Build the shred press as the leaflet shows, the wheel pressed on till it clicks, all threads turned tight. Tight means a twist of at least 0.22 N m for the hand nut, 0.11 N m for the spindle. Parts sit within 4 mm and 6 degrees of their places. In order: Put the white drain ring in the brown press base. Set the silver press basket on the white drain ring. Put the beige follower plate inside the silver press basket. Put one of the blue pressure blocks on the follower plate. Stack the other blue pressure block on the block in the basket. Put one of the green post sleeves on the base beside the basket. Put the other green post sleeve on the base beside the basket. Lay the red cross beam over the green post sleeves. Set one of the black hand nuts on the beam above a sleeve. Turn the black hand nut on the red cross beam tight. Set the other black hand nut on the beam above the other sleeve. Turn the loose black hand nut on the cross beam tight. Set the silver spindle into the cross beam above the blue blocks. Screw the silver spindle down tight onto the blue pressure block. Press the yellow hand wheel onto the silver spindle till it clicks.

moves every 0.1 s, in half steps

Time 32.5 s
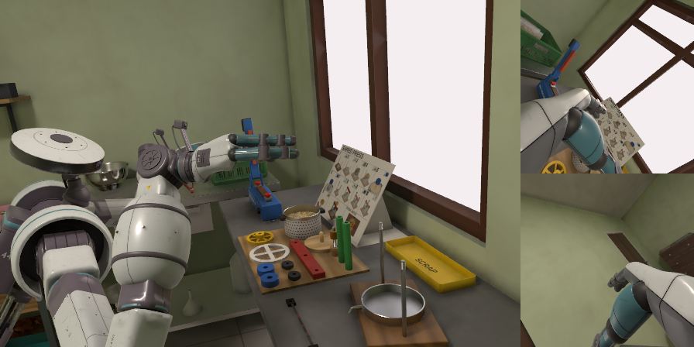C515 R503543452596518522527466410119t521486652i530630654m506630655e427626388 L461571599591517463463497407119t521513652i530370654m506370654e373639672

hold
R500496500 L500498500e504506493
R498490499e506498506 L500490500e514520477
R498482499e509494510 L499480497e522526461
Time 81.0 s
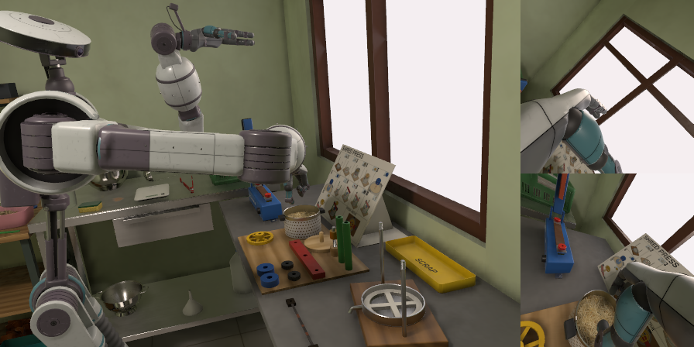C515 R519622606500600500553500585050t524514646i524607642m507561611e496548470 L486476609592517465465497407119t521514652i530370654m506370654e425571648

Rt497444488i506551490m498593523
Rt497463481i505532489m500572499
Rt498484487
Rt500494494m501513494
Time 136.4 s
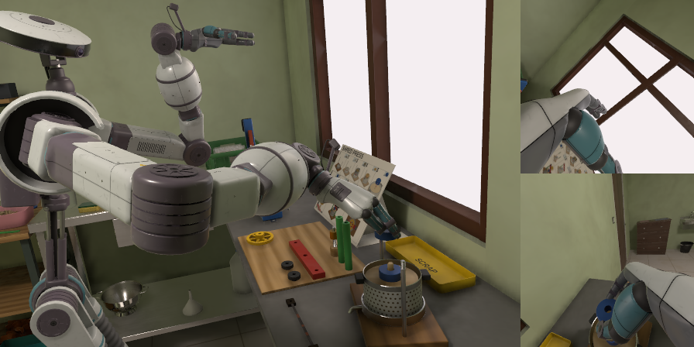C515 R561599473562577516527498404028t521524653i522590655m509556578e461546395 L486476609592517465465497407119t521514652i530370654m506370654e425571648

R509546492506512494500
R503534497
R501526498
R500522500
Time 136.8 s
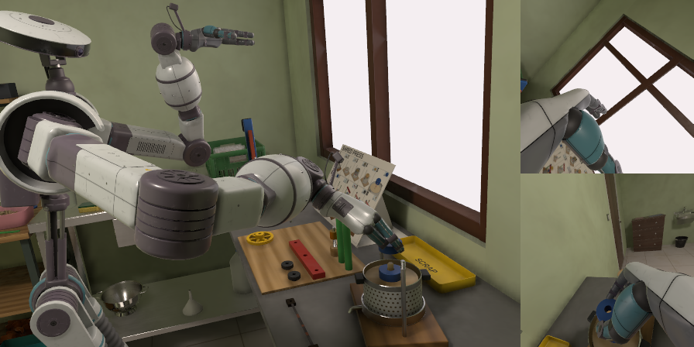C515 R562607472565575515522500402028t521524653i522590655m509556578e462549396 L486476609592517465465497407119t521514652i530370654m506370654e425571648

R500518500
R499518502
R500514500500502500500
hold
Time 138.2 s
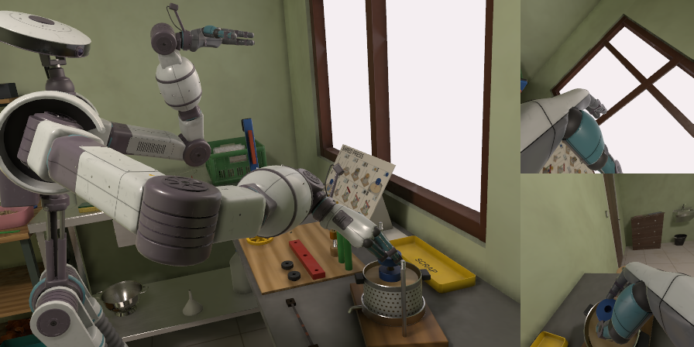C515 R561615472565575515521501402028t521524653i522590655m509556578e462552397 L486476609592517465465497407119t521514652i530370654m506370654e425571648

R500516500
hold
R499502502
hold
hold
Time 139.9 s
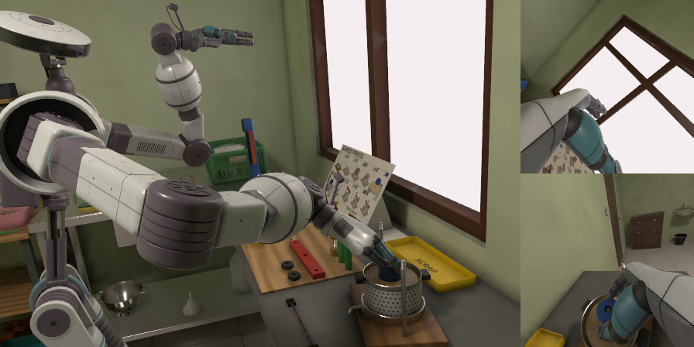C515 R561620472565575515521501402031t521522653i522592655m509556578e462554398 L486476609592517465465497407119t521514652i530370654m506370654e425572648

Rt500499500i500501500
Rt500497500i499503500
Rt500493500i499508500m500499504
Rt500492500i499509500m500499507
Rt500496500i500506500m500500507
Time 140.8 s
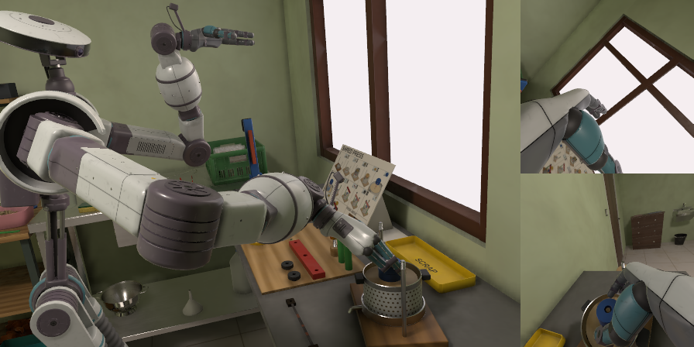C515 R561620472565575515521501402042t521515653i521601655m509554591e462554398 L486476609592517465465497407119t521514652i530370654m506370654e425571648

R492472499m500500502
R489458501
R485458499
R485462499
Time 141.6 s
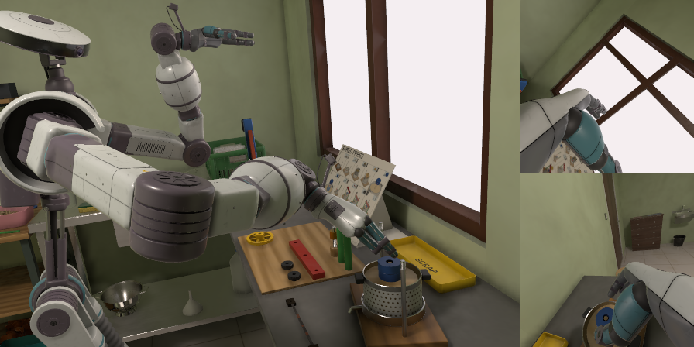C515 R557608472565575515521501402042t521515653i521601655m509554593e460549395 L486476609592517465465497407119t521514652i530370654m506370654e425572648

hold
hold
Rt500497501i501505501m500500505
Rt500488501i505514501m499506526
Rt500479500i507518500m498533551
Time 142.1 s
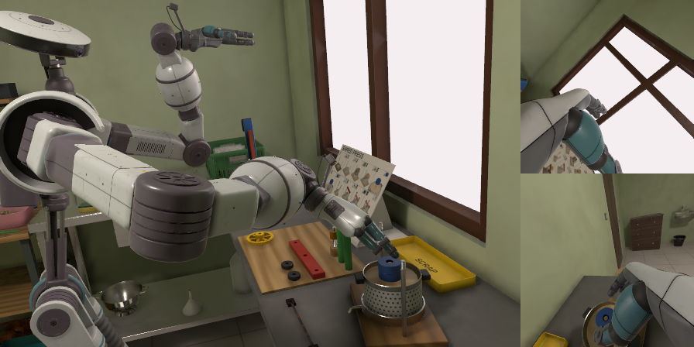C515 R557608472565575515521501402050t521510654i523607656m509554602e460549395 L486476609592517465465497407119t521514652i530370654m506370654e425571648

Rt500477498i507522498m497563553
Rt500483497i508515498m498565532
Rm503541508
Ri504503499m504520500
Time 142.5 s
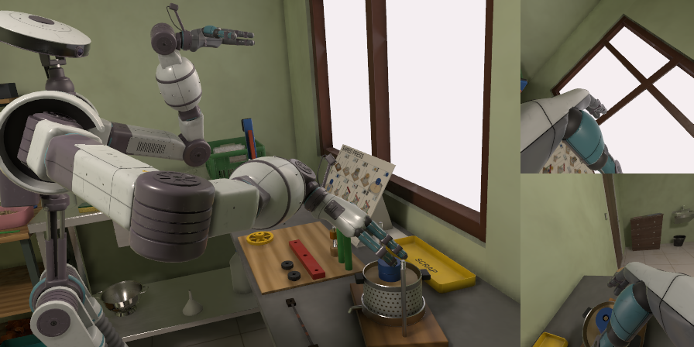C515 R557608472565575515521501402114t521488652i532628654m505618655e460549395 L486476609592517465465497407119t521514652i530370654m506370654e425571648

hold
Ri500501500
hold
hold
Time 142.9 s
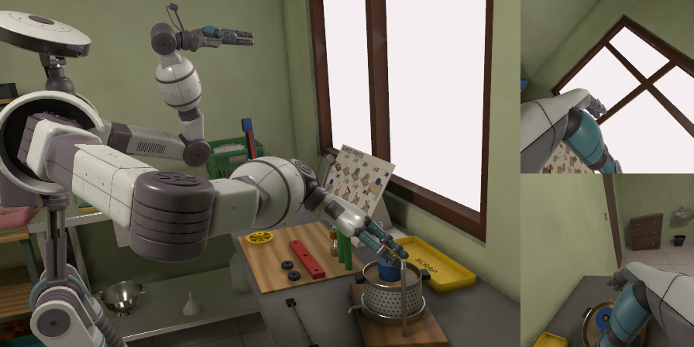C515 R557608472565575515521501402119t521486651i534630653m509630654e460549395 L486476609592517465465497407119t521514652i530370654m506370654e425571648

R501480503497496501500t500508502i500495501m500498500
R499456508492492504500t500512502i500492501m500494500
R496438518485486506500t500514501i500490500m500491500
R495434528478478507500t500513500i500490500m500490500e509476505
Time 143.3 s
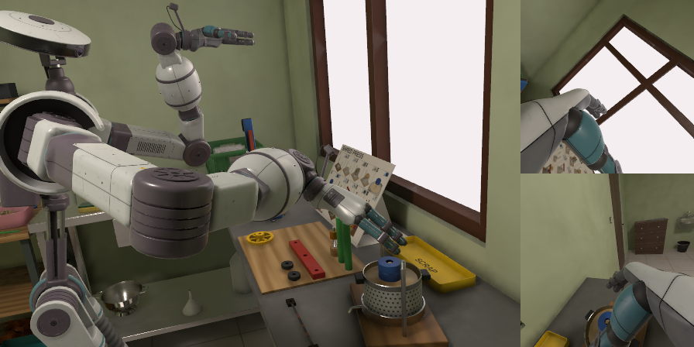C515 R557601474562577514527496404105t521498653i533621655m509624654e460547395 L486476609592517465465497407119t521514652i530370654m506370654e425571648

R495438539477474507500t500511500i500490500m500490500e514476509
R494444542477474507500t500511500i500490500m500489500
R491456545476472509500t500511500i500490500m500489500
R494456549478472507500t500511500i500490500m500489500
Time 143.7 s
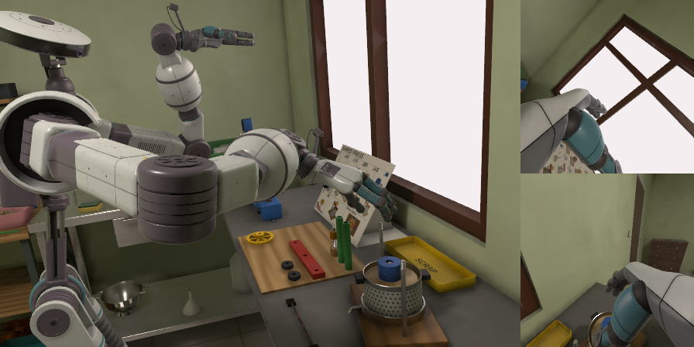C515 R555590481555582512544483412081t521510653i533610655m509613654e463543397 L486476609592517465465497407119t521514652i530370654m506370654e425572648

R493464551480470508500t500511500i500489500m500489500
R491472552480470508500t500509500i500489500m500489500
R491476552480470508500t500508500i500489500m500489500
R491480552482470509500t500508500i500489500m500489500
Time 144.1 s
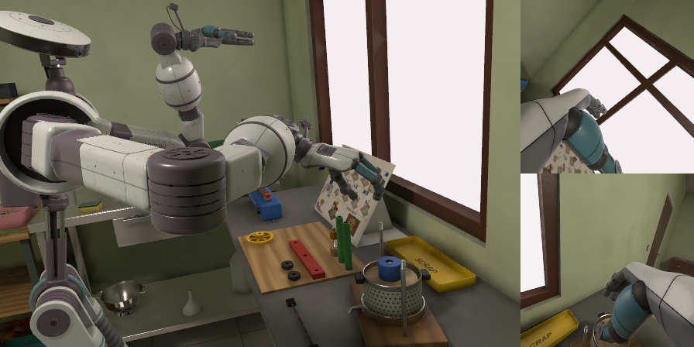C515 R553583492548587510563474427055t521522653i533596655m509599654e467541401 L486476609592517465465497407119t521514652i530370654m506370654e425571648

R491484550484468509500i500495500m500489500e513484513
R491488550484468509500t500502500i500495500m500495500e513484513
R491490552484468509500t500498500i500499500m499500500e514488515
R490494554486468510500t501503499i500497499m500499499
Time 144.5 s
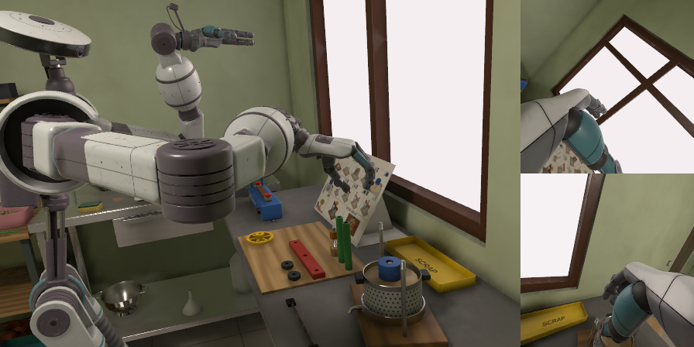C515 R551580503539592508580471448039t521528653i533588655m509588654e470539404 L486476609592517465465497407119t521514652i530370654m506370654e425571648

R492496554486468510500t501500500i500499500m500498500
R492500554486468510500t500501500m500499500
R492504554488466511500t500507499i500496500m500497500
R493508552490466511500t499500500i500499500m500499500
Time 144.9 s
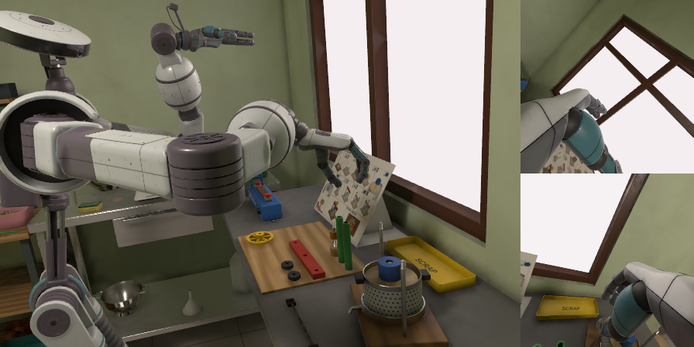C515 R548580515530595506592473472037t522529653i533586655m509587654e474538408 L486476609592517465465497407119t521514652i530370654m506370654e425571648

R493510552490466511500t500503500i500499500m500498500e514492520
R490514554491468514500t500497501i500502501m500501501e516490522
R490520554491468514500i500501500m500501500
R493530552491468514500i500501500
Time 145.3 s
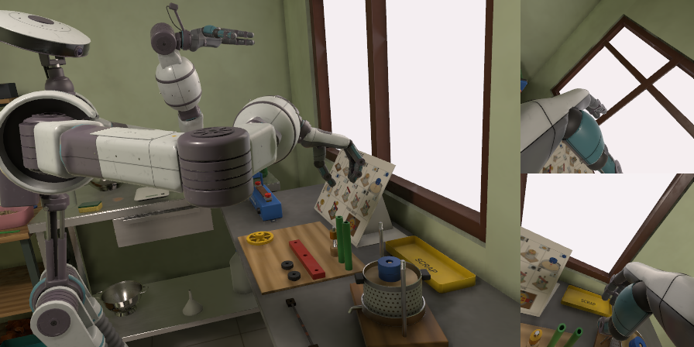C515 R546582526519598505598481498034t521531653i533586655m509586655e477536414 L486476609592516465465497407119t521514652i530370654m506370654e425571648

R494542549492468516500
R496548543494468517500
R497556533495470515500
R498560525497472514500e508510513
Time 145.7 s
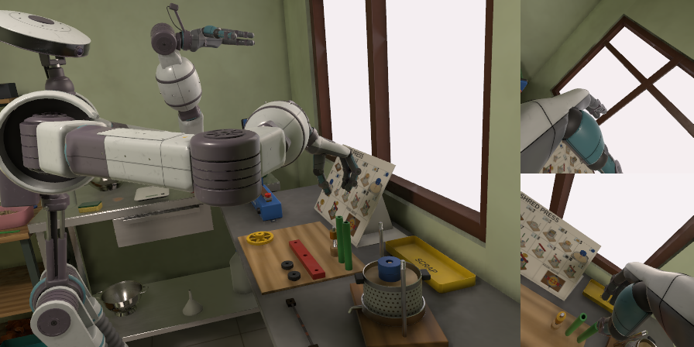C515 R544593537505600501597495525036t521530653i533586655m509586654e480539419 L486476609592517465465497407119t521514652i530370654m506370654e425571648

R499552516499480510500
R500542506500490506500
R499530502
R500524500
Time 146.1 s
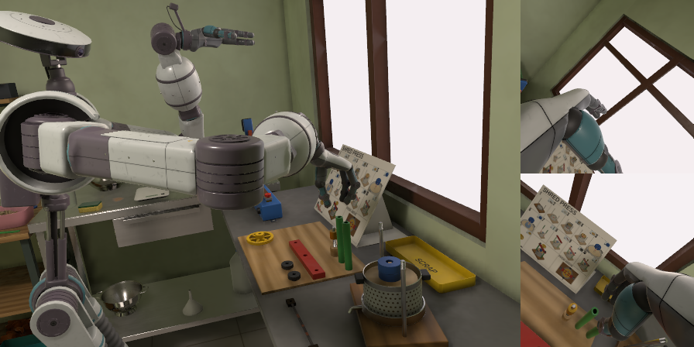C515 R544603539499600500594501534036t521530653i533586655m509587654e481541420 L486476609592517465465497407119t521514652i530370654m506370654e425571648

R500520500
R500516500
R500510500
hold
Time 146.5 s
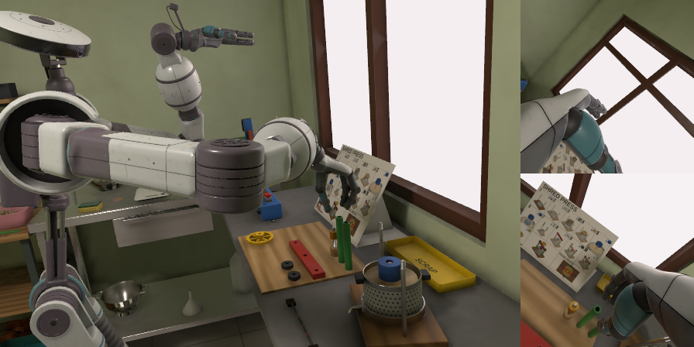C515 R544606539500600500594500534036t521530653i533586655m509587654e481543420 L486476609592517465465497407119t521514652i530370654m506370654e425571648

hold
hold
R501512509
R505526516
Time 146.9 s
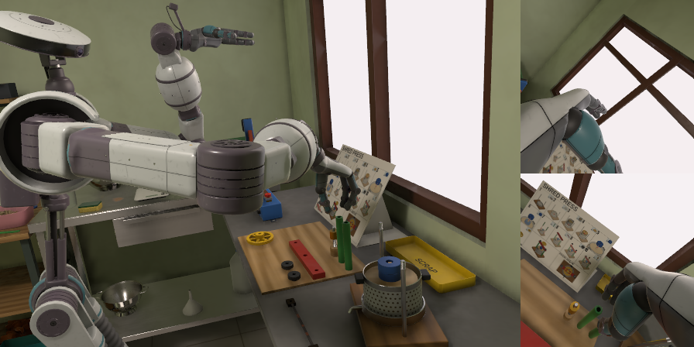C515 R544608541499600501594500534036t521530653i533586655m509587654e481543421 L486476609592516465465497407119t521514652i530370654m506370654e425571648

R506538519498500499500
R506542515
R502540507e503512510
R499536502e501508504
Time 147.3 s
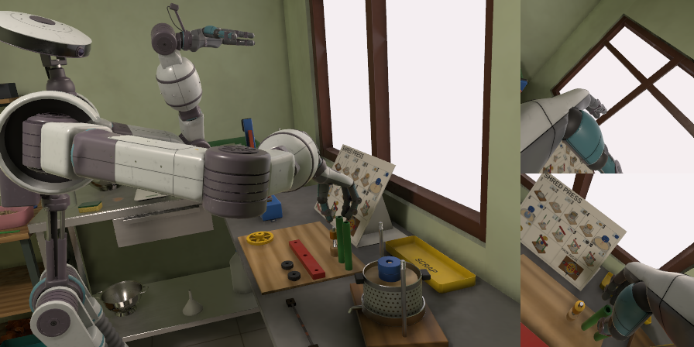C515 R545617543500600499594500534036t521530653i533586655m509587654e483547425 L487476609592517465465497407119t521514652i530370654m506370654e425572648

R498526499
R498520499
R500510500
R502504501
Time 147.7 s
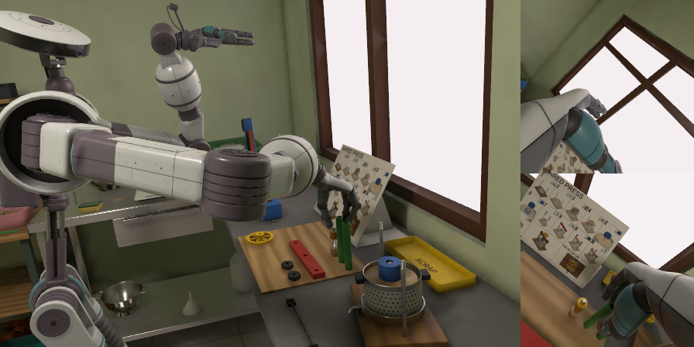C515 R544620543500600500594500534036t521530653i533586655m509587654e483549425 L486476609592517465465497407119t521514652i530370654m506370654e425571648

hold
R500500500
Rt500502500i500498500m500499500
Rt500506500i500495500m500496500
Ri500495500
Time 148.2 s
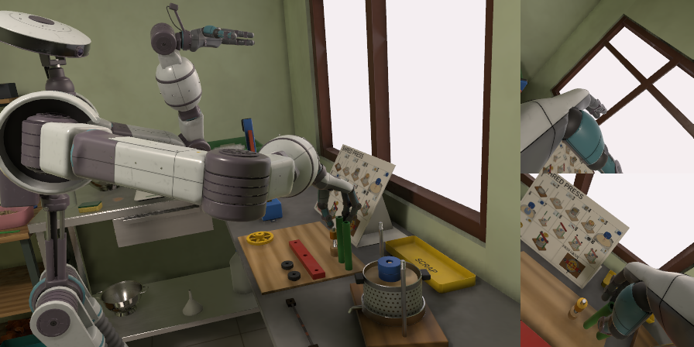C515 R544620543500600500594500534032t521532653i533584655m509585654e483549425 L486476609592517465465497407119t521514652i530370654m506370654e425571648

Rt500505500i500495500m500496500
Rt500504500i500495500m500496500
Rt500504500i500495500m500496500
Rt500504500i500495500m500496500
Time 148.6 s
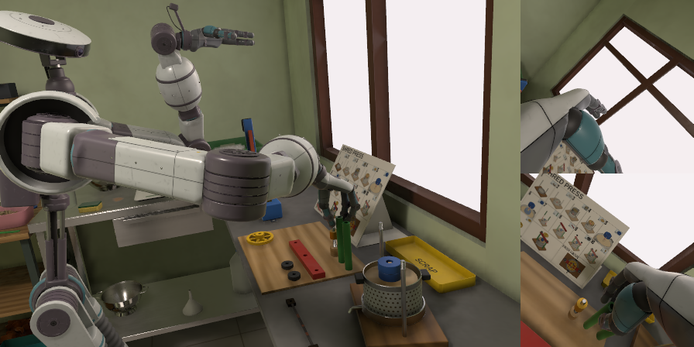C515 R545620543500600500594500534019t522538653i533577655m509579654e483549425 L486476609592517465465497407119t521514652i530370654m506370654e425571648

Rt500505500i500495500m500496500
Rt500505500i500495500m500496500
Rt499500500i500494500m500501500
Ri500494500m500501500
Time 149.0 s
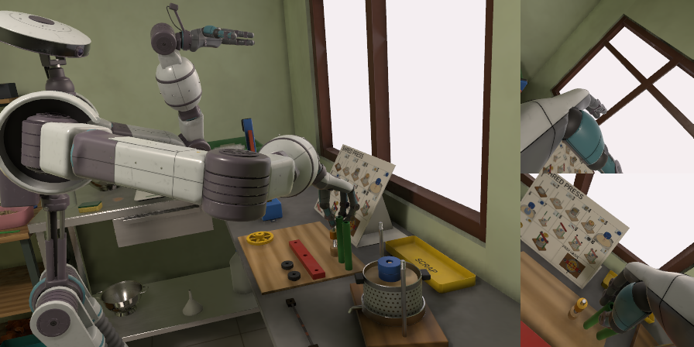C515 R545620543500600500594500534014t521540654i534571655m509578655e483549425 L486476609592517465465497407119t521514652i530370654m506370654e425571648

Rt500508498i500497499m500496499
Rt502520494i498493497m500490497
Rt503525491i498491495m499488495
Rm499488495
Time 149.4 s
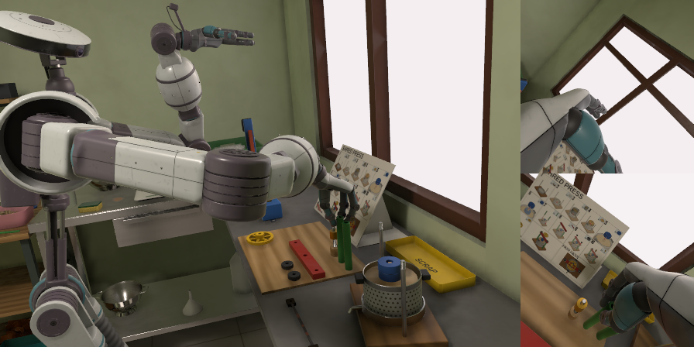C515 R545620543500600500594500534009t522544653i533568654m509578655e483549425 L486476609592517465465497407119t521514652i530370654m506370654e425572648

Rt502522493m499487495
Rt501521493
Ri498493498
Rm500486494
R500496500
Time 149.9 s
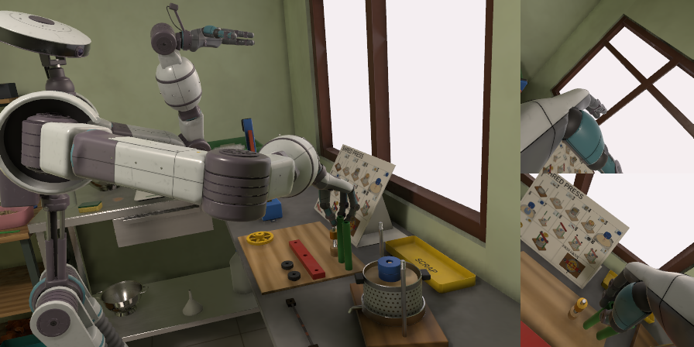C515 R545620543500600500594500534008t522545653i533567654m509578655e483549425 L486476609592517465465497407119t521514652i530370654m506370654e425571648

R500476500
R500452500
R500432500
R500420500e502466494
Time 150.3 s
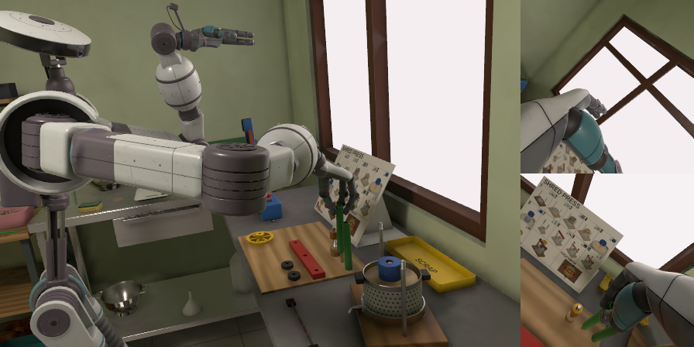C515 R545609543500600500594500534008t522544653i533567654m510578655e483546424 L486476609592516465465497407119t521514652i530370654m506370654e425571648

R510408495501504496500t501524491i498492497m498484493e501460492
R525402487503508491500t501527489i498491496m498483492e498462489
R541408472504510489500t502530487i498489495m499481491e493468483
R551416454504510489500e487474475
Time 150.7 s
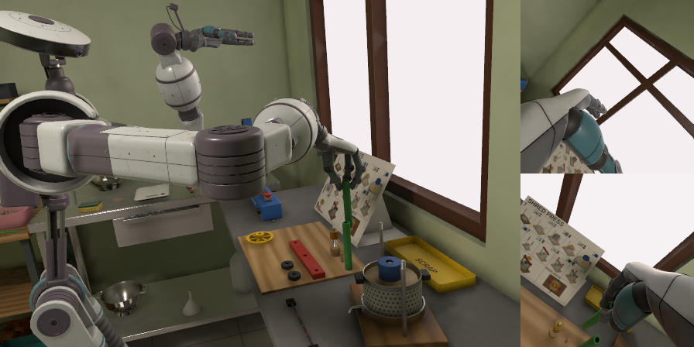C515 R552589539507600502596493529006t522545653i533566653m509578655e482538422 L486476609592516465465497407119t521514652i530370654m506370654e425572648

R548428434503512492500t502529488i498490496e482476466
R540434419501514496500i498491496e476474458
R531436414498514499500e474474457
R523432413498512499500e472476459
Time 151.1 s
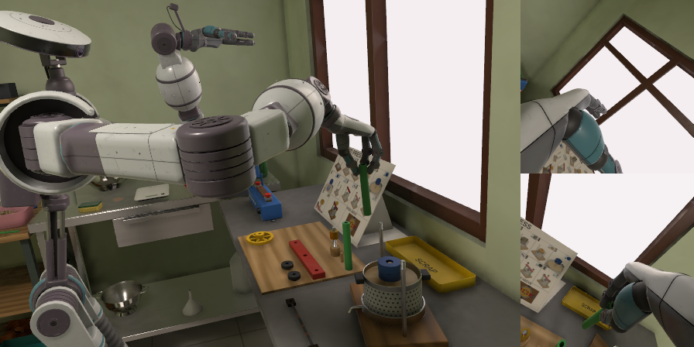C515 R560575522510600502598490519007t521545653i533566653m510578655e478532413 L486476609592517465464497407119t521514652i530370654m506370654e425572648

R519432413499512504500e474474464
R519432418497512509500
R517438425496510511500
R515444437498508512500
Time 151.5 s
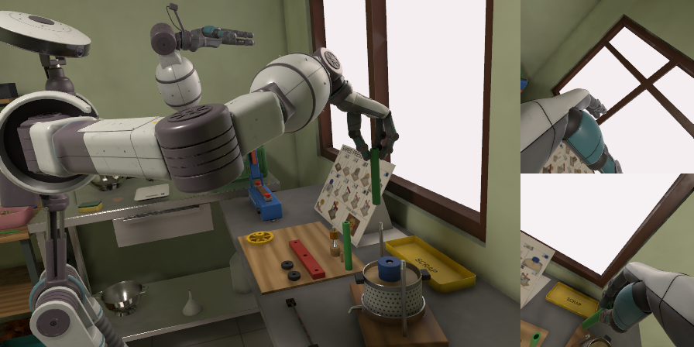C515 R564560505504600500599496512007t521545653i533566653m510578655e473527407 L486476609592516465465497407119t521514652i530370654m506370654e425572648

R513456449497506508500
R508470463499502504500
R503486478499500502500i498492497m498480491
R501502490
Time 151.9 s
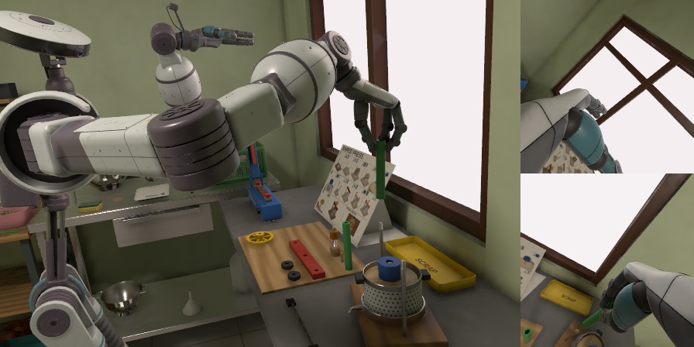C515 R565555498500600500600500510006t521545653i533566653m509578655e471525404 L486476609592517465465497407119t521514652i530370654m506370654e425572648

R501514496
R500516500
R500510500
R500504500
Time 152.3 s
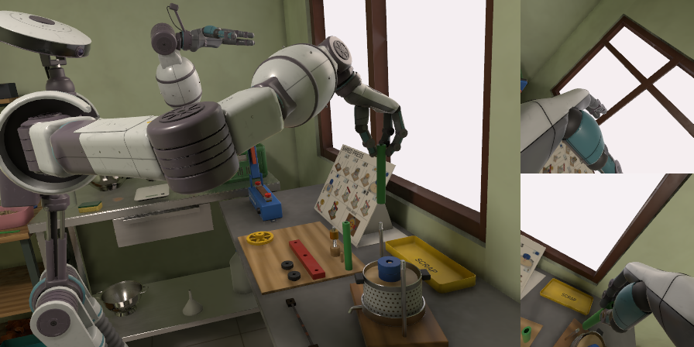C515 R565558497500600499600500510007t522545653i533567653m509578655e471526404 L486476609592517465465497407119t521514652i530370654m506370654e425572648

hold
hold
hold
hold
R497514503498500499500
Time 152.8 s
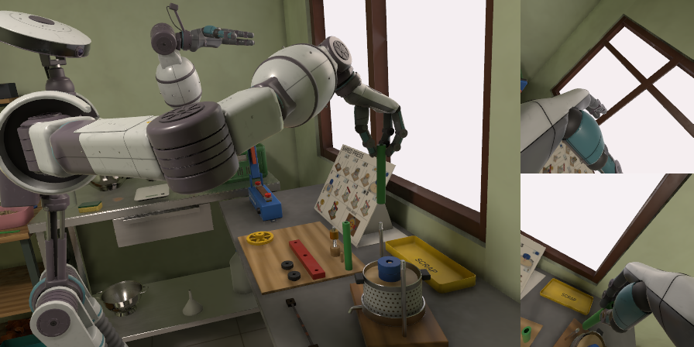C515 R565558497500600499600500510006t522545653i533567653m509578655e471526404 L486476609592517465465497407119t521514652i530370654m506370654e425571648

R493528508e499500497
R490536511499500497500
R488534511497500497500t501529488i499492497m499479490
R490530509
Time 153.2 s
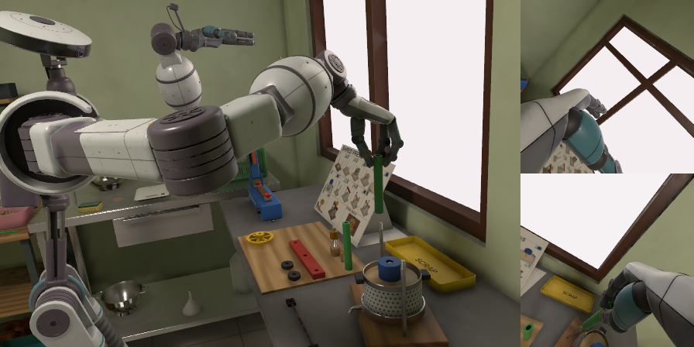C515 R563566499502600497600498510006t521545653i534566653m509578655e470527404 L486476609592517465465497407119t521514652i530370654m506370654e426571648

R491528508498500499500
R497522503
R502514501t500529488i498495498
R504508499
